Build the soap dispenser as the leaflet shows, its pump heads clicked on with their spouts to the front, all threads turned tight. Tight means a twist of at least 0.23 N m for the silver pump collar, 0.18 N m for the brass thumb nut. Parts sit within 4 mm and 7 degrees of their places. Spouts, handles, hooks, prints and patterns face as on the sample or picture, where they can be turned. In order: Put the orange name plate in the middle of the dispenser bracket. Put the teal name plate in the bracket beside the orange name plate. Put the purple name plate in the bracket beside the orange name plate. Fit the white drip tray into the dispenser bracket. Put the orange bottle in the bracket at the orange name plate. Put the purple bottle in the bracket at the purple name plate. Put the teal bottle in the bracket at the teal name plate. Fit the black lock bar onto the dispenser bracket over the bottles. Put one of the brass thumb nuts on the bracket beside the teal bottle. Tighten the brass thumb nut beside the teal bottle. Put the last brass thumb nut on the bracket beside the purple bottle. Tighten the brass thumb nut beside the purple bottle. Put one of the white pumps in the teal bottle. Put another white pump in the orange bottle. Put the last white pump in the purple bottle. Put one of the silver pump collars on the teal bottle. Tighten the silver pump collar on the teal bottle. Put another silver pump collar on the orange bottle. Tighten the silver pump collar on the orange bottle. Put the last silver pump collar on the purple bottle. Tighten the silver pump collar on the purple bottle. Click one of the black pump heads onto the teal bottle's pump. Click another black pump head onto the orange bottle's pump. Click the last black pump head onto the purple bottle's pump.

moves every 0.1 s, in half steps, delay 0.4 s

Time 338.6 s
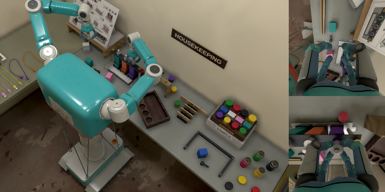C556 R496847554500600501505501400024t500481623i519500623m500519623r481500622e524796486 L420821582500600499480501598035t500524623i524500623m500476623r476500623e347763581

R501508498m502467478e501498498
R501508498m502467477
R499510497m502467477
R498510499t500526484i465500474m502464473r533500477
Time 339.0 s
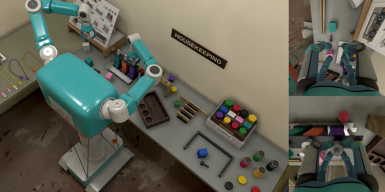C556 R496849554499600501505501400024t500481623i519500623m500519623r481500622e524797486 L420821582500600499480501598035t500524623i524500623m500476623r476500623e347762581

R500498500t500529480i461500468m501460467r537500471
Rt500531478i459500465m501458464r538500468
Rm501458464
R499498497m501458465r538500469
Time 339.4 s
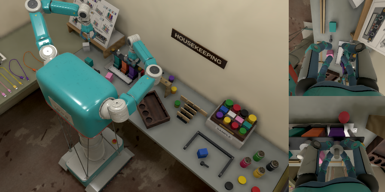C556 R496850554500600501505501400024t500481623i519500623m500519623r481500622e524797486 L420820582500600499480501598035t500524623i524500623m500476623r476500623e347762581

Rm501458465
Rm501459465
R499498497500502500500t500530479i460500467m501459466r538500470
R499498497500532500500t500525485i466500476m502465475r532500478
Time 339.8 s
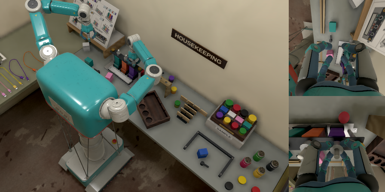C556 R496850554500600501505501400024t500481623i518500623m500518623r481500622e524797486 L420820582500600499480501598035t500524623i524500623m500476623r476500623e347762581

R498500499500574500500t500519490i473500484m502472483r525500486
R498500499500598500500t500513494i481500491m502480490r516500492
R498502499500604500500t500510496i486500494m502485494r511500496
R498502499499606502500t500509496i487500494m502486494r510500496
R498502499499604502500m502487494r509500496e501502498
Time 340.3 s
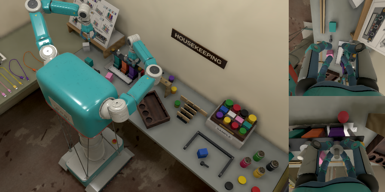C556 R496850554500600501478501402024t500481623i519500623m500519623r481500622e524797486 L420820582500600499480501598035t500524623i524500623m500476623r476500623e347762581

R498502499500606500500t500507497i490500496m502489496r507500497
R498502499500606500500i491500496m502490496r506500497
R498502499500604500500t500506498i492500497m502491497r506500498
R500502500500604500500m502491497
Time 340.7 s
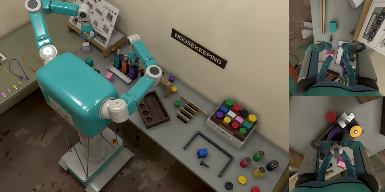C556 R496850554499600501415500447026t500480623i519500623m500519624r480500623e524799486 L420821582500600499480501598035t500524623i524500623m500476623r476500623e347762581

R500502500500606500500t500507497i491500496m502490496
R500502500500606500500i491500497m502491496
R500502500500604500500t500506497i492500497m502491496r505500498
R500502500499604502500t500506498m502491497
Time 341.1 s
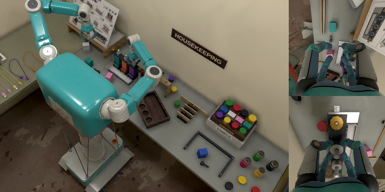C556 R496850554500600501403500523026t500480623i519500623m500520624r480500623e523800486 L420820582500600499480501598035t500524623i524500623m500476623r476500623e347762581

R500502500500606500500t500507497i490500496m502490496r507500497e498508499
R500502500500606500500t500509497i488500495m502488495r509500497
R500502500500606500500m502487495
R501502498500606500500m502488495
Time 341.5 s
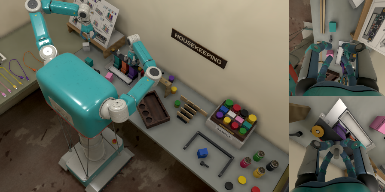C556 R496851554500600500440500580026t500480623i520500623m500520624r480500623e523802486 L420820582500600499480501598035t500524623i524500623m500476623r476500623e347762581

R501502498502606501500t500508497i489500496m502489496r508500497
R500502500500604500500t500507497i491500496m502490496r506500497e497512497
R500502500500606500500t500506498i492500497m502491497r505500498
R501502498500606500500i493500498m502492498r504500499
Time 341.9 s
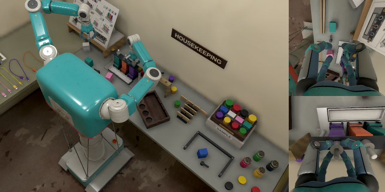C556 R496851554500600500516500599026t500480623i519500623m500519624r480500623e522804486 L420820582500600499480501598035t500524623i524500623m500476623r476500623e347762581

R501502498500604500500m502492498
R501502498500604500500t500505498m502493497e498510499
R501502498500604500500t500504498i495500498m501494497r503500499
R501500498500604500500i496500498m501495498r502500499
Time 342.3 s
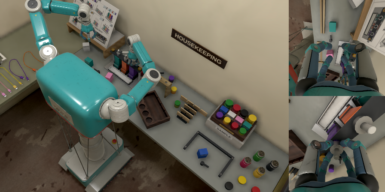C556 R496851554500600501587500548026t500480624i520500623m500520624r479500623e521807486 L420820582500600499480501598035t500524623i524500623m500476623r476500623e347762581

R500500500500606500500t500502499i498500499m501498499r501500499
R498498499502604501500t500500501i500500501m500500501r499500500
R499498497500574500500t500498500i502500500m500502500r499500500
R500498500500532500500t500497500i503500500m500503500r497500500
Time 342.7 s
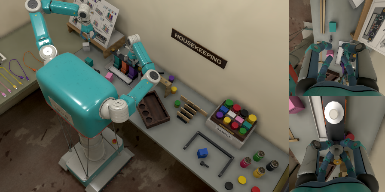C556 R496851554500600500598500482027t500480623i520500624m500520624r479500623e520809486 L420821582500600499480501598035t500524623i524500623m500476623r476500623e347762581

R500500500500478500500t500496499i504500499m500504499r496500500
R498498499500424500500t500492500i508500500m500509500r492500501e506486501
R499496497500398500500t500494500i507500500m500507500
R499496497501392498500i505500500m500505500r497500500
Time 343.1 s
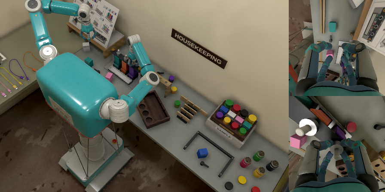C556 R496851554500600500569500427030t500478624i521500624m500521624r478500623e519812486 L420820582500600499480501598035t500524623i524500623m500476623r476500623e347762581

R498498499500392500500r499500500
R498496499500390500500
R500496500500390500500e506482501
R498498499500392500500
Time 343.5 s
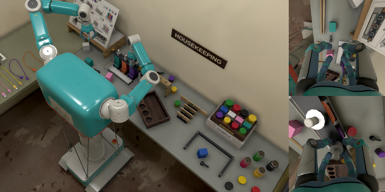C556 R496851554500600500597500475044t500471624i528500624m500529624r471500624e521809486 L420820582500600499480501598035t500524623i524500623m500476623r476500623e347762581

R499498497500392500500
R499496497500390500500
R500496500500390500500
R498498499500392500500
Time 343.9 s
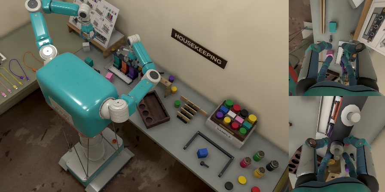C556 R496851554500600500583500555046t500471624i529500623m500530624r471500623e522806486 L420820582500600499480501598035t500524623i524500623m500476623r476500623e347762581

R499498497501392498500e504488500
R499498497501390498500t500503500i498500500m500497500r502500500
R498496499500390500500t500506500i494500500m500493500r505500500
R498498499500392500500r505500500
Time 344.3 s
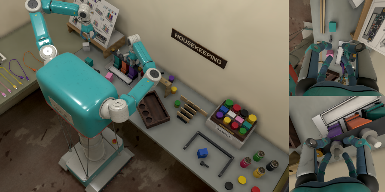C556 R496851554499600500515500599046t500471624i529500623m500530624r471500623e522804486 L420820582500600499480501598035t500524623i524500623m500476623r476500623e347762581

R500498500500392500500t500506500i494500500m500493500r505500500
R501498498500394500500t500506500i494500500m500494500r506500500e504486500
R499496497500422500500t500502499i498500499m500497499r502500499
R498496499500464500500t500509496i487500495m500486494r513500495
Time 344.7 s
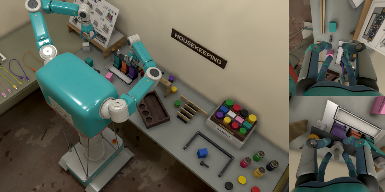C556 R496851554500600500437499578038t500474624i526500624m500526624r473500623e523802486 L420820582500600499480501598035t500524623i524500623m500476623r476500623e347762581

Rt500515492i478500488m500477487r521500489
Ri479500489m500478488
Ri481500490
Rt500514493i481500490
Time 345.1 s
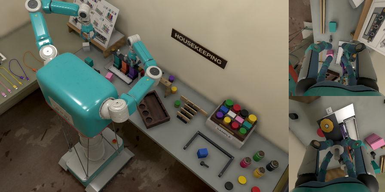C556 R496851554500600500403499523029t500479623i522500623m500521624r478500623e524800486 L420821582500600499480501598035t500524623i524500623m500476623r476500623e347762581

hold
Ri480500490r519500490
hold
R496494498
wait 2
R498494499500544500500
R498496499500592500500
R498496499500608500500
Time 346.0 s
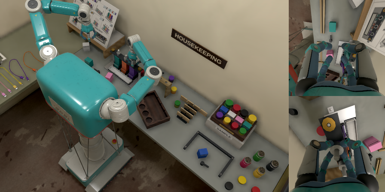C556 R496851554499600500403499522025t500480622i519500622m500519623r481500622e523800486 L420821582500600499480501598035t500524623i524500623m500476623r476500623e347762581

R499494497500608500500
R501494498500610500500
R500496500500608500500
R498496499500610500500e498504499
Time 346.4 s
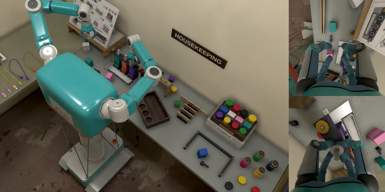C556 R496851554499600500421499562025t500480622i519500622m500519623r481500622e523802486 L420820582500600499480501598035t500524623i524500623m500476623r476500623e347762581

R500494500500610500500
R501494498500610500500
R499494497502610501500
R499494497500610500500
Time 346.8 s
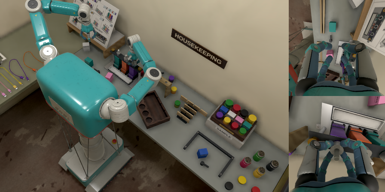C556 R496851554499600500492500600025t500480622i519500622m500519623r481500622e522804486 L420820582500600499480501598035t500524623i524500623m500476623r476500623e347762581

R499494497500608500500
R498494499500608500500
R498494499500610500500e496508500
R499494497500608500500
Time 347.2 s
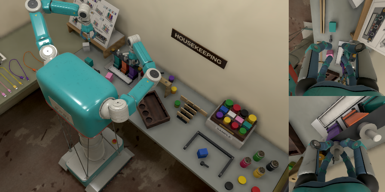C556 R496851554499600500576500565025t500480622i519500622m500519623r481500622e522806486 L420821582500600499480501598035t500524623i524500623m500476623r476500623e347762581

R499494497500610500500t500511495i485499493m500485493r514499493
R498494499500610500500t500504499i495500498m500495498r505500498
R498494499500602500500t500499500i501500500m500501500r499500500
R499494497501564498500t500498500i502500500m500502500r498500500e501502498
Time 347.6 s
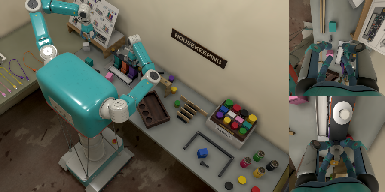C556 R496852554499600500599501488025t500480622i519500622m500519623r481500622e521809486 L420820582500600499480501598035t500524623i524500623m500476623r476500623e347762581

R499496497501518498500t500497500i503500500m500503500r497500500
R500496500500460500500t500496500i504500500m500504500r496500500
R500498500500414500500t500494500i506500500m500507500r494500500
R499498497500394500500i506500500
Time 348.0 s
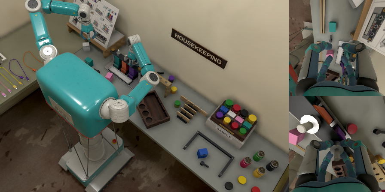C556 R496851554499600500571501430029t500479623i521500623m500521623r479500622e520812486 L420821582500600499480501598035t500524623i524500623m500476623r476500623e347762581

R499498497500392500500t500496500r496500501
R498498499500392500500
R498498499500390500500
R498496499501390498500r499500500e507482499
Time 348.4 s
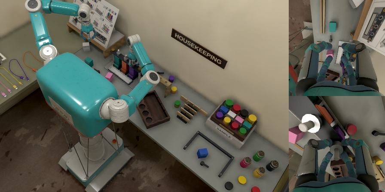C556 R496851554500600500596500472041t500473623i526500623m500527623r474500622e521809486 L420821582500600499480501598035t500524623i524500623m500476623r476500623e347762581

R499498497501392498500
R499498497500392500500
R498498499500390500500
R498496499500392500500
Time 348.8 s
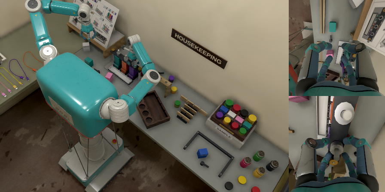C556 R496851554499600500590500543044t500471623i529500623m500529623r471500623e522806486 L420821582500600499480501598035t500524623i524500623m500476623r476500623e347762581

R499496497500392500500
R501498498500390500500
R500498500501392498500t500504500i497500500m500496500r504500500e504484502
R500496500501392498500t500510500i490500500m500495500r510500500
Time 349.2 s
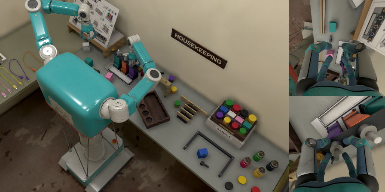C556 R496851554500600501529499596045t500471623i529500623m500529623r471500623e523804486 L420821582500600499480501598035t500524623i524500623m500476623r476500623e347762581

R498496499500392500500t500505500m500495500r505500500
R498496499500390500500t500505500i495500500m500495500r505500500
R499496497500398500500t500503500i497500500m500495500r504500500
R499498497501434498500t500505498i493500497m500493497r508500497
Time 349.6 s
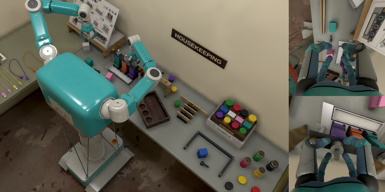C556 R496851554500600501449499586041t500473623i528500623m500527623r472500623e523802486 L420821582500600499480501598035t500524623i524500623m500476623r476500623e347762581

R498498499501482498500t500515492i478500488m500479489r522500488
R498498499500538500500t500522486i467500478m500469479r532500478
R498496499500582500500t500523485i466500476m500467477r534500476
R498496499500600500500t500526482i462500470m500463472r538500471e498502499
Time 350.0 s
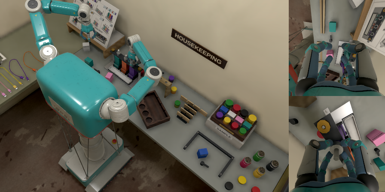C556 R496851554500600501403499524029t500479623i521500623m500522623r479500623e524801486 L420820582500600499480501598035t500524623i524500623m500476623r476500623e347762581

R498496499500602500500t500527482i462500469m500463471r538500470
R498496499500604500500
R498496499502606501500
R500494500502604501500
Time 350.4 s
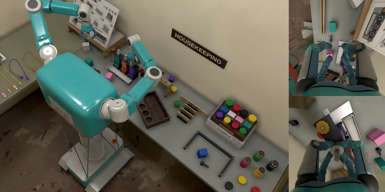C556 R496852554500600500426500567025t500482621i518500622m500520621r481500622e523802486 L420820582500600499480501598035t500524623i524500623m500476623r476500623e347762581

R501494498500600500500
R501494498500584500500e500502500
R498494499500566500500
R498494499500556500500
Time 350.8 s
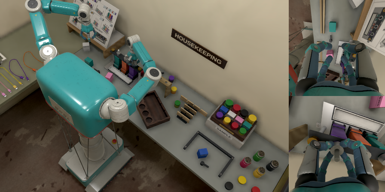C556 R496852554500600501486499599024t500482621i518500622m500520621r481500622e523804486 L420821582500600499480501598035t500524623i524500623m500476623r476500623e347762581

R498494499502554501500
R498494499502556501500
R501494498500552500500
R500494500500540500500
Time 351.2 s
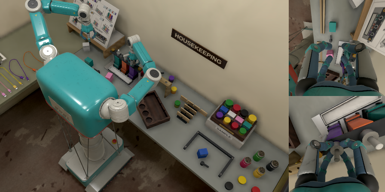C556 R496852554500600500548500588024t500482621i518500622m500520621r481500622e522805486 L420821582500600499480501598035t500524623i524500623m500476623r476500623e347762581

R498498499500484500500
Rr539500468
R501496498
hold
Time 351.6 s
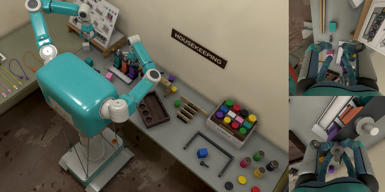C556 R496852554499600500576500565024t500483621i518500622m500520622r480500622e522807486 L420821582500600499480501598035t500524623i524500623m500476623r476500623e347762581

hold
R498496499500518500500
R498496499500532500500
R500496500500524500500
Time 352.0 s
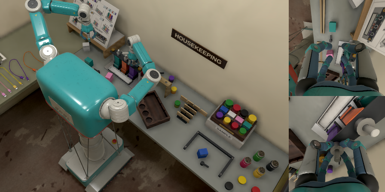C556 R496852554499600500566500575024t500482621i518500622m500520622r480500622e522806486 L420821582500600499480501598035t500524623i524500623m500476623r476500623e347762581

R501496498
hold
hold
Rt500520488i469501479m500469480r532501479
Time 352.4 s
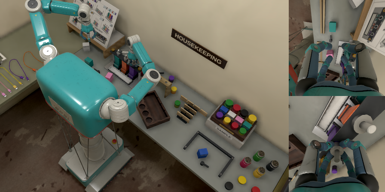C556 R496852554499600500576500565024t500483621i517500622m500520622r480500622e521807486 L420821582500600499480501598035t500524623i524500623m500476623r476500623e347762581

Rt500507497i488500495m500488495r513500495
Rt500499500i501500500m500501500r499500500
Rt500498500i502500500m500502500r499500500
Rt500497500i503500500m500502500r498500500
Rt500497500i503500500m500503500r497500500
Rt500497500
Rm500501500
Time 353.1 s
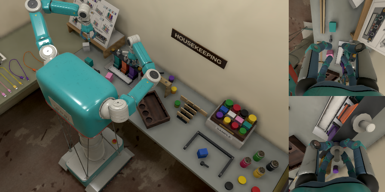C556 R496852554499600500577500564030t500480622i520500622m500523622r477500623e522807486 L420820582500600499480501598035t500524623i524500623m500476623r476500623e347762581

hold
Rt500499500i503500500m500501500r499500500
R498496499t500497501i504500500r498500500 L499500497500502500500r499500500
R496484498t500497501m500502500 L503510493500514500500
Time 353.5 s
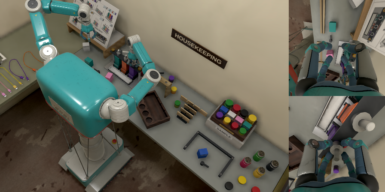C556 R496852554499600500577500563035t500477622i523500622m500525622r475500623e522807486 L420821582500600499480501598035t500524623i524500623m500476623r476500623e347762581

R496468498500498500500t500497501i503500501m500502501 L506524485500530500500
R499448497 L511544474501552498500
R503432493e512458498 L517562466501572498500
R515422470501500498500t500499500e536442483 L520574459503586499500
R529420443501498498500t500502500i497500500m500496500r503500500e561430459 L522580455503594499500
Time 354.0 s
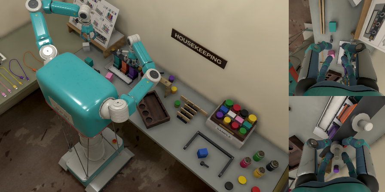C556 R496847554499600500577501564040t500474623i527500623m500527623r473500623e522805487 L421825580500600499496501600035t500524623i524500623m500476623r475500623e348763582

R545442417t500506498i490500497m500490497r509500497e579436434 L523582453500596500500
R554468401t500503500i497500500m500497500r502500500e582450416 L523582453500596500500
R557482394497498501500t500507498i488500496m500489496r511500497e576468404 L521582457501596498500
R558484392t500498501i502500501m500501501r498500501 L519584462501592498500
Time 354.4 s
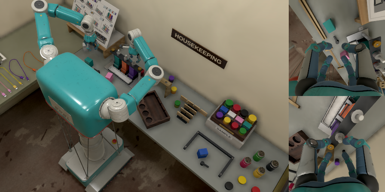C556 R501831545500600501576499565039t500474623i526500623m500526623r474500623e529793482 L426843570500600500560500580035t500524623i524500623m500476623r475500623e356769586

R558484392500498500500t500498501i503500501m500503501r497500501 L513584471501566498500e547548512
R560484393500496500500 L509580480501536498500
R559482395 L505562489500516500500
R557482394498498499500 L500544496
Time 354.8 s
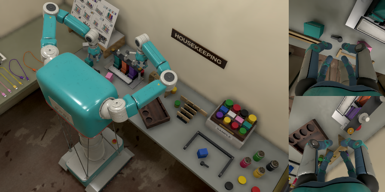C556 R513827522500600501576500565028t500478622i519500622m500520622r480500621e546785462 L430862562500600500597500523035t500524623i524500623m500476623r475500623e368779591

R557482394498498499500 L498520499
R556482396498498499500
R550484406
R543486421498498499500
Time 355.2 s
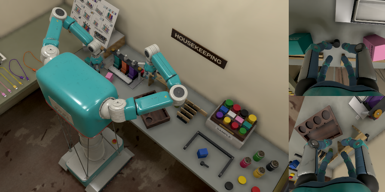C556 R525824502500600501574499567035t500476623i524500623m500524623r476500623e556784437 L431874560500600499599500512035t500524623i524500623m500476623r475500623e374788592

R531490444
R520492463
R508494482
hold
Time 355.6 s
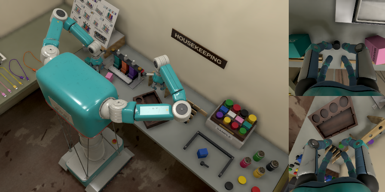C556 R537821479501600501573499568035t500476623i524500623m500524623r476500623e556780412 L431875559500600499599500512035t500524623i524500623m500476623r475500623e374789592

R500498500
hold
hold
hold
